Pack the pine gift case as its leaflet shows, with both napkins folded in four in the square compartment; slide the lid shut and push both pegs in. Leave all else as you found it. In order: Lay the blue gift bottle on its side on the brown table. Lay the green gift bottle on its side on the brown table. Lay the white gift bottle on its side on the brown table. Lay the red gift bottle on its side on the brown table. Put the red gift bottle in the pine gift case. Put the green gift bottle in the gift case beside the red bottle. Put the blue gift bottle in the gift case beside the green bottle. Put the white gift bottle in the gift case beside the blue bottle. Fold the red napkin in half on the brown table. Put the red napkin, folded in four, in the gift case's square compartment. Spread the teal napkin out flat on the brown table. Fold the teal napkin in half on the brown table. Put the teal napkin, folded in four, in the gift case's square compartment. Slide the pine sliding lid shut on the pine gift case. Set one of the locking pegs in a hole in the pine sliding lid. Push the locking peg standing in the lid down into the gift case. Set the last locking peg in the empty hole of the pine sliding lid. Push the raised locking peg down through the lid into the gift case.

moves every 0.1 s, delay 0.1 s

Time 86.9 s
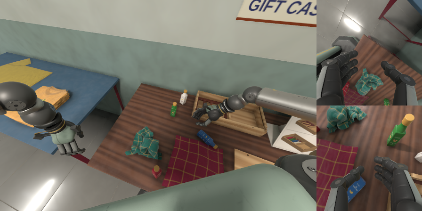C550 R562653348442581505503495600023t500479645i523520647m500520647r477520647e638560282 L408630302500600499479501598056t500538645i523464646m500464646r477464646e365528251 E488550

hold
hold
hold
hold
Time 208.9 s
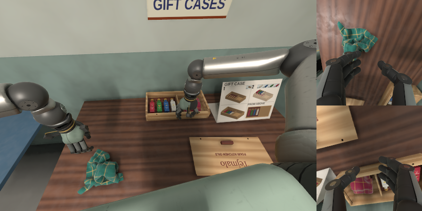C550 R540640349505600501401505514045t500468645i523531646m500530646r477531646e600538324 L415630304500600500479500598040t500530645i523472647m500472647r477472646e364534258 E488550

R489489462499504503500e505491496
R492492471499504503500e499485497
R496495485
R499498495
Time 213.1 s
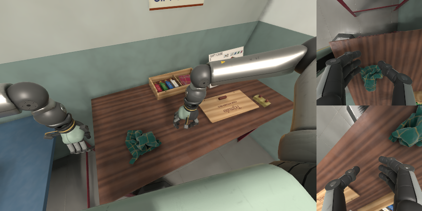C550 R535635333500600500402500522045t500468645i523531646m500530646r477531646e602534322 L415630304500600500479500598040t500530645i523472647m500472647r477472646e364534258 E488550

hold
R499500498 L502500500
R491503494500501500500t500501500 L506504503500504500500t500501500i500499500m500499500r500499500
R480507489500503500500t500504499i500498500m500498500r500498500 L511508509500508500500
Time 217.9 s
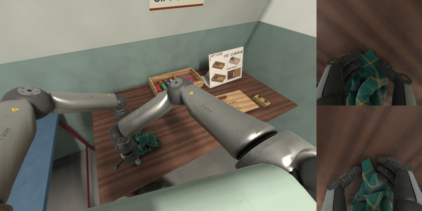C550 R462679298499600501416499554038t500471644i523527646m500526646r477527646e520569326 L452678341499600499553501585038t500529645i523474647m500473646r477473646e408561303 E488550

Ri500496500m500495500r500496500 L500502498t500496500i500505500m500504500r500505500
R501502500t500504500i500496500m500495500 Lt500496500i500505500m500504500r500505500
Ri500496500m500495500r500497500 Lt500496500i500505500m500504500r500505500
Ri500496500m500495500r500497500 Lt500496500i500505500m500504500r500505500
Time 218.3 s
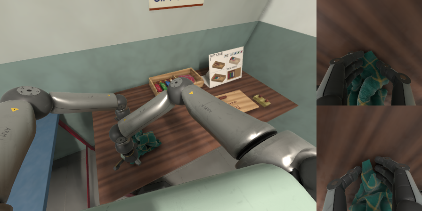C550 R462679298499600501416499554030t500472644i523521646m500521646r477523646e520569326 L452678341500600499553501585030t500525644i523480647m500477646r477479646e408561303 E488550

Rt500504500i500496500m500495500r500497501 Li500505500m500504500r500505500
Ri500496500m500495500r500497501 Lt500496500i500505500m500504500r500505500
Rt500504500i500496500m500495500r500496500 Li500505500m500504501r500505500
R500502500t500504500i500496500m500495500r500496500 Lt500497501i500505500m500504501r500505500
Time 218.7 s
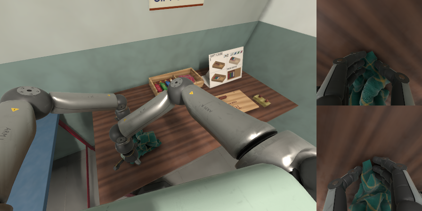C550 R462679298499600501416499554023t500474645i523517646m500515647r477521646e520569326 L452678341500600499553501585023t500522644i523485647m500481646r477485647e408561303 E488550

Rt500504500i500496500m500495500r500496500 Lt500497501i500505500m500504500r500505500
Ri500496500m500495500r500496500 Lt500496501i500505500m500505500r500505500
Rt500505500i500496500m500495500r500496500 L500503499t500496500i500505500m500505500r500505500
Ri500496500m500495500r500496500 Lt500495500i500505500m500505500r500505500
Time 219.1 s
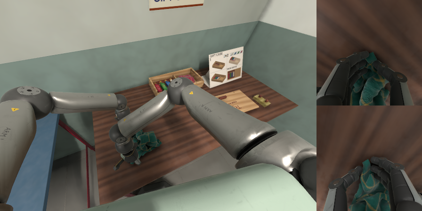C550 R462679298499600501416499554016t500475645i523512646m500509647r477517646e520569326 L452678341500600499553501585015t500519645i523491647m500486647r477491647e408561303 E488550

Rt500505500i500495500m500495500r500496500 Lt500495500i500505500m500505500r500505500
Rt500505500i500495500m500495500r500496500 Li500506500m500505500r500505500
Rt500505500i500495500m500495500r500495500 Lt500496501i500506500m500505500r500505500
Rt500505500i500495500m500496500r500495500 Lt500496501m500506500r500505500
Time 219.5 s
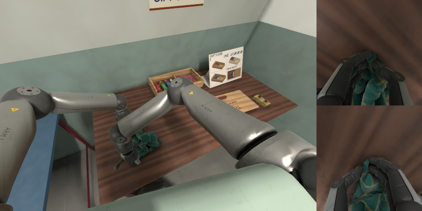C550 R462679298499600501416499554008t500478645i523507647m500504647r477515647e520569326 L452678341499600499553501585007t500514645i523497647m500490647r477496647e408561303 E488550

Rt500506500i500495500r500495500 Lt500496501m500506500
Rt500506500i500495500r500499500 Lt500495500m500506500
Rt500506500 Lt500494499m500501499
Rt500506500 Lt500494500
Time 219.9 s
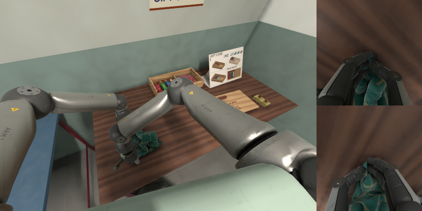C550 R462679299499600501416499554002t500481646i523502647m500501647r477513647e520569326 L452678341500600499553501585000t500510645i523500647m500493648r477500647e408561303 E488550

Rt500507500 Lt500496498i500502499m500505498r500502499
Rt500507499 Lt500492496i500504497m500509497r500505497
Rt500508499 Lt500488493i500507496m500512496r500507496
Rt500508499 Lt500488494
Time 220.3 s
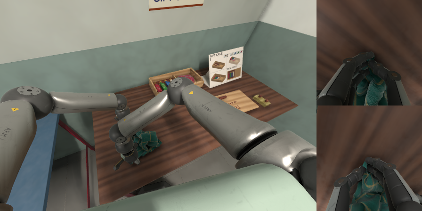C550 R462679298499600501416499554000t500484646i523500647m500502647r477514647e520569326 L452678341499600499553501585000t500508645i523502645m500492647r477502646e408561303 E488550

Rt500508499 Li500503499
Rt500508499
Rt500509499
Rt500509498 Lr500501500
R499504501t500506497m500496498r500498499
Rt500511495i500497498m500492496r500495498
Rt500515493i500494497m500490495r500493497
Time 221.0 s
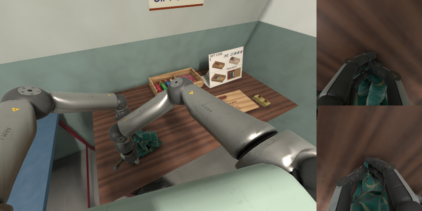C550 R462679298500600500416499554000t500487647i523500647m500504648r477513647e520569326 L452678341499600499553501585000t500508644i523506643m500492647r477506644e408561303 E488550

Rt500517492i500494497m500489495r500493497
Rr500495499
hold
Rt500516493
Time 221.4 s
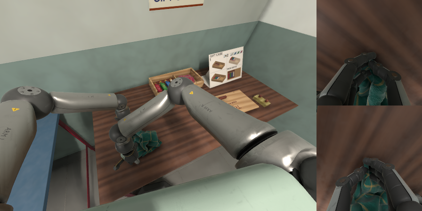C550 R462679298499600501416499554000t500488646i523494644m500505648r477506645e520569326 L452678341499600499553501585000t500508644i523506643m500492647r477506644e408561303 E488550

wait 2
R501494502 L499496500500499500500
R503485503501498501500 L498488501500497500500
R507474505500494501500 L498479503500495500500
R512466507500490500500 L498471504500492500500
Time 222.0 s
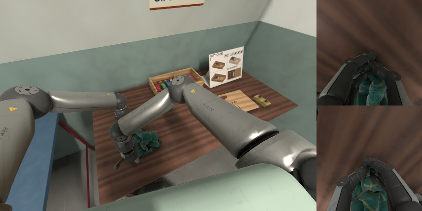C550 R463676299499600501415498553000t500490645i523494644m500507649r477506645e522567327 L452676341500600499551501586000t500507644i523506643m500491648r477506644e407559302 E488550

R518461512500486500500e518465511 L496465508500488501500
R523460517501483500500 L495462510500484501500
R525460521500481500500 L493462512500481500500
R525462523500479499500 L492462512500479500500e496481497
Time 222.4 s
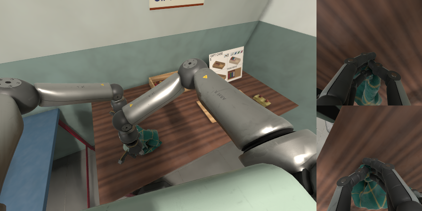C550 R469660304498600501406498535000t500491645i523494643m500507649r477505645e530553332 L450662344499600499536501593000t500506644i523506643m500491648r477506644e404552302 E488550

R526462526500478499500 L492461512500478501500
R526462528500477499500 L492460511500477501500
R526464529500478499500 L493462508500476500500e497483497
R525464531501477500500 L493462507501476500500e500475497
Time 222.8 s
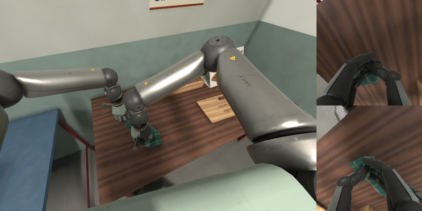C550 R480644316499600500400499504000t500491644i523494643m500508649r477505645e545538334 L446645349499600499504501600000t500506644i523506643m500491648r477506644e401544300 E488550

R524464533501477500500 L494463505500476500500e502474497
R523466534500477499500 L495464504500476501500e503474496
R521466537500477499500 L497464503500476501500e505474496
R519467538500477500500 L499465501500476500500e506473495
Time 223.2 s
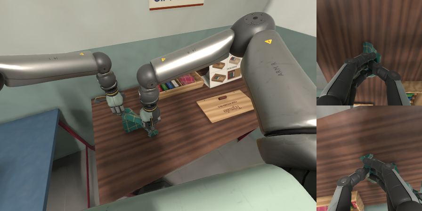C550 R490629331499600500405499470000t500492644i523494643m500508649r477505645e559526332 L443630352500600500468500595000t500506644i523506643m500490648r477506644e400533297 E488550

R517467539500477500500 L501465499500476500500e507471494
R515467540501477499500 L503465498500476500500e508474495
R512467541501477499500 L506467497500476500500e510476495
R510469540501477500500 L507469497500477500500e511479496
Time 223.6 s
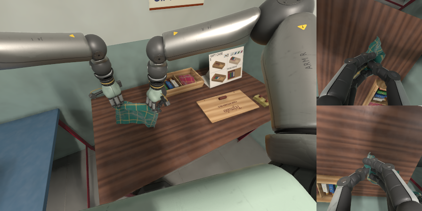C550 R498615348499600500420499440000t500492644i523494643m500508649r477505645e566516328 L443614352500600500436500577000t500506644i523506643m500490648r477506644e402520294 E488550

R508474535501480500500 L507473498500481500500e510482496
R506481525500486499500 L506481498500486500500e509486497
R503490512500492499500 L503490497500492500500e507492499
R500495503 L500496498
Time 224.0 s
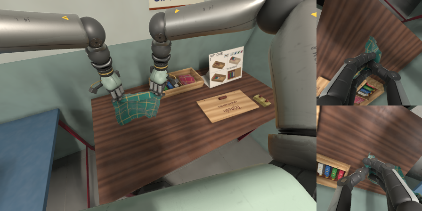C550 R501603363500600499440499420000t500492644i523494643m500508649r477505645e564510325 L446603352500600500417500556000t500506644i523506643m500490648r477506644e405512292 E488550

hold
hold
hold
hold
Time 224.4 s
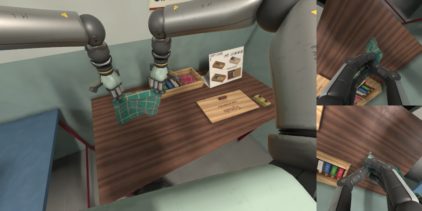C550 R501602364500600500442500418000t500492644i523494643m500508649r477506645e563509325 L446602352500600500416500554000t500506644i523506643m500490648r477506644e406511291 E488550

R500501498
R500501497 L501500498
hold
hold
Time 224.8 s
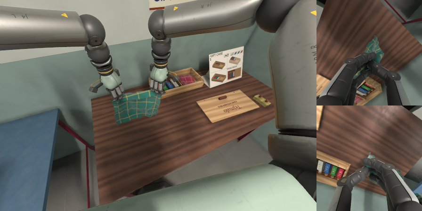C550 R501603364500600500442500418000t500492644i523494643m500508649r477505645e563510325 L446602352500600500416500554000t500506644i523506643m500490648r477506644e406511291 E488550

hold
hold
hold
hold
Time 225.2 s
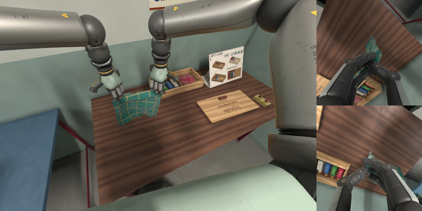C550 R501603364500600500442500418000t500492644i523494643m500508649r477505645e563510325 L446603352500600500416500554000t500506644i523506643m500490648r477506644e406511291 E488550

hold
hold
hold
hold
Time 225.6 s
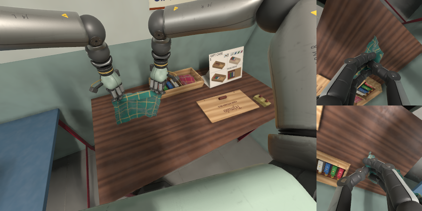C550 R501603364500600500442500418000t500492644i523494643m500508649r477505645e563510325 L446603352500600500416500554000t500506644i523506643m500490648r477506644e406511291 E488550

hold
hold
hold
hold
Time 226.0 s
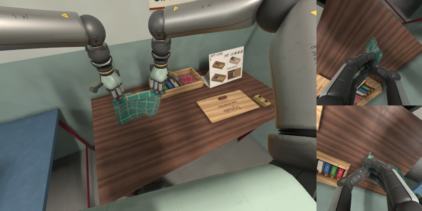C550 R501603364500600500442500418000t500492644i523494643m500508649r477505645e563510325 L446603352500600500416500554000t500506644i523506643m500490648r477506644e406511291 E488550

R500500500 L499500500
R500503509 L496503507
R499508517 L493508515
R500519520 L492519518
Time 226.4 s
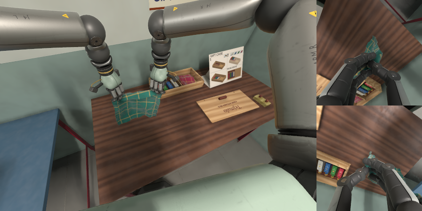C550 R501603366500600500442500418000t500492644i523494643m500508649r477506645e562510326 L445603353500600500416500554000t500506644i523506643m500490648r477506644e406511292 E488550

R502529515e490517509 L492529514
R504534495e502516507 L498534494
R507535474e514515506 L504534474
R509536461e518518506 L507535461
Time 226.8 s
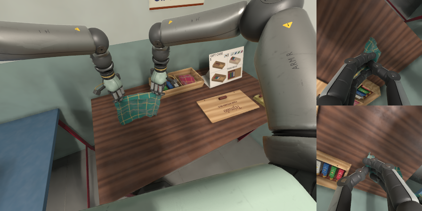C550 R501615370500600499442499418000t500492644i523494643m500508649r477507645e560516327 L443614357500600500416500554000t500505644i523506643m500490648r477506644e407518295 E488550

R509535459e517518505 L508534459
R509538458e514519505 L508537459
R509538460e511520505 L508538461
R509537461e509521505 L507537461
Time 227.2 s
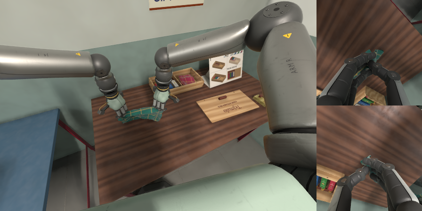C550 R505631355500600500443500418000t500492644i523494643m500508649r477507645e567523331 L447630342500600500416500554000t500505644i523506643m500490648r477506644e399525295 E488550

R509537460e506521505 L507537460
R509536459500501500500e503521505 L507536459
R509537458e504527506 L508537458
R509536459e508537506 L508536459
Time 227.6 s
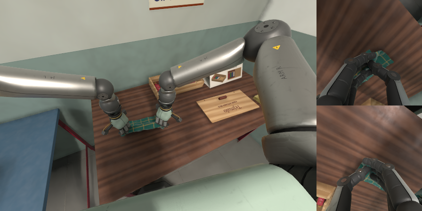C550 R508647338500600500442500418000t500492644i523494643m500508649r477507645e570532332 L450647326500600500416500554000t500505644i523506643m500490648r477506644e396534295 E488550

R509534462 L508534461
R509531464 L508531463
R508527467 L507526466
R507525467 L506525466
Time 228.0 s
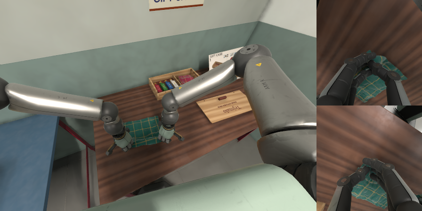C550 R512664322500600500442500418000t500492644i523494643m500508649r477507645e571547334 L453663310500600500416500554000t500505644i523506643m500490648r477506644e396546297 E488550

R507524468e500529499 L506524467e498533499
R506523471e505532499 L506523469
R505521476 L505521473
R504516483500501500500 L504516481e501521498
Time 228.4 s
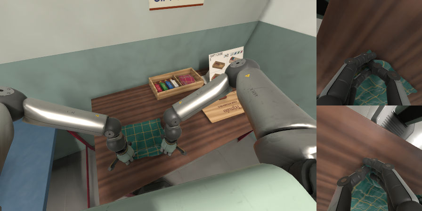C550 R515674309500600500442500418000t500492644i523494643m500508649r477507645e571558334 L456673297500600500416500554000t500505644i523506643m500490648r477506644e397557298 E488550

R503511490 L502511488e498518496
R501505495 L500505494
hold
hold
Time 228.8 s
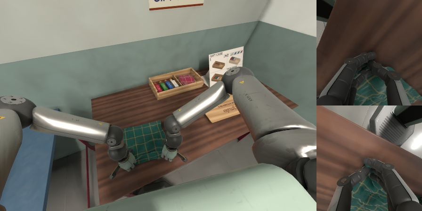C550 R516679305500600500442500419000t500492644i523494643m500508649r477507645e570564334 L458678292500600500416500554000t500505644i523506643m500490648r477507644e397564297 E488550

hold
R502501500t500508496i500503501m500489495r500501499 L499500499t500495497i500496501m500509496r500496501
Rt500493500i500518504m500505498r500512501 L498500499t500510501i500482504m500495499r500483504
R503501500500500500500t500476501i500530504m500519499r500523502 L497500499t500526502i500470504m500485499r500464504
R503500500t500473501i500532502m500526499 Lt500527502i500468502m500479499r500462502
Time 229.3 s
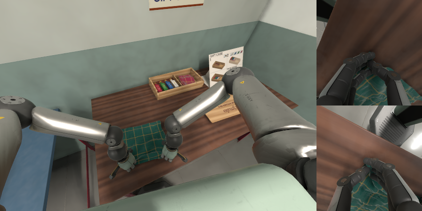C550 R516679305500600500442500419000t500492644i523498645m500509649r477510645e570564334 L457678292500600500416500554000t500506643i523501645m500489648r477502645e397564297 E488550

R502499500t500476500m500524498r500519500 L499499499t500525500m500478499r500470499
R502499499i500517499m500521497 L499499498i500483499m500484499r500479498
R502499499t500492500m500508499 L498499499m500492500r500489499
R502499500m500502500 L498499499t500504500r500498500
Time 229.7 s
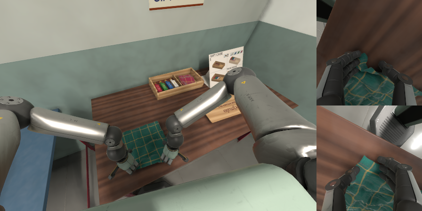C550 R517679305500600500442500419051t500466645i523530647m500535646r477533647e572564334 L456678291500600500416500554050t500534645i523470647m500467647r477465646e396564296 E488550

Rm500498501r500501500 L498499499r500503501
R502499500e506504498 L498500499m500501500
Re509508497 L498500499
R502498499m500499500 L499498499500499500500
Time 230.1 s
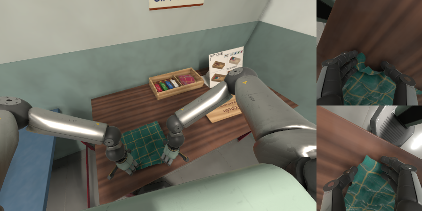C550 R518679305500600500442500419057t500462645i523536646m500537646r477536646e573564333 L455678291500600500416500554057t500538645i523465646m500463647r477463647e395564296 E488550

R501492499e505499499 L499491499
R500483500500499500500 L499483500500500500500
R501474503500496500500 L498475502500503500500
R502470509501492500500 L495472507500507500500
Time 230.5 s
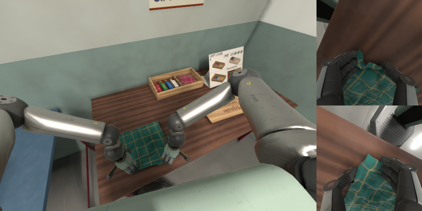C550 R518676305500600500442500418056t500462645i523536646m500536647r477536646e576564333 L455674291500600500416500554056t500538645i523464646m500464647r477464647e394561295 E488550

R504476522501484500500 L488477517500515500500
R506485533500476500500 L481486528500523500500e488477493
R506491539500472500500 L477492533500527500500
R506494541500470500500 L477495535500528500500e488492491
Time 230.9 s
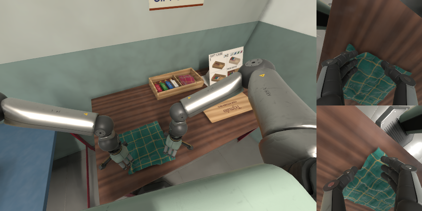C550 R520666315500600500462500407056t500462645i523536646m500536647r477536646e581555333 L450665299500600500429500570056t500538645i523464646m500464647r477464647e390552293 E488550

R507495540501470500500 L477497534500528500500e487500490
R507495538501471500500 L477497532501527500500
R505496530501476500500e499490500 L481496525501523500500
R504496523501482501500e498491500 L487497519501517500500
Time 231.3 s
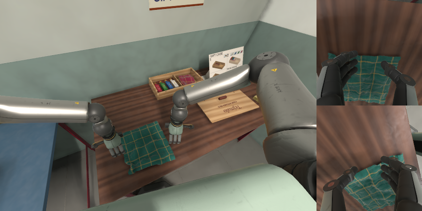C550 R523664330500600500500500400056t500462645i523536646m500536647r477536646e585549331 L441664312500600500458500591056t500538645i523464646m500464647r477464647e385549289 E488550

R503497512500490500500 L493498510500509500500
L498499502500503500500
hold
hold
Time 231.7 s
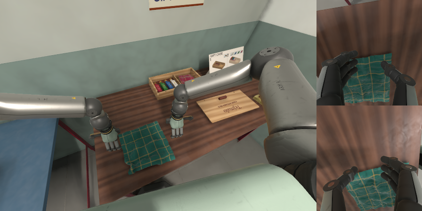C550 R524663338500600499522499402056t500462645i523536646m500536647r477536646e584546331 L436663319500600500478500598056t500538645i523464646m500464647r477464647e384547288 E488550

R490499494500497500500 L510498493500497500500
R479499490500493500500 L520497486500494500500
R468499485500490500500 L531497479499490500500
R464501483499489500500 L535498475499488500500
